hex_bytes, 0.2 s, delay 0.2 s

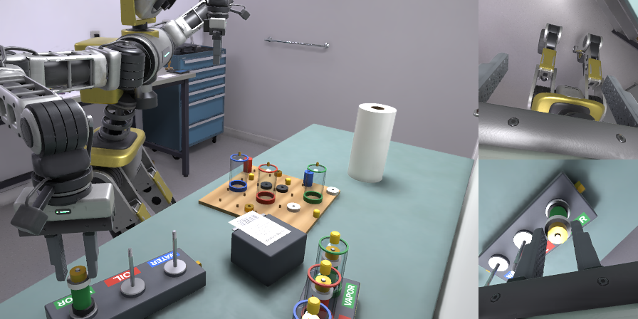R -211 363 435, 0 100 0, -98 0 -20, 30. L -61 188 1259, 0 100 0, 0 0 -100, 110. Base. Camera 476, 2 39 92, 100 -5 0

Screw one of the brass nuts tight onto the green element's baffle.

800800800800800800FFF800800800800800800000800800800
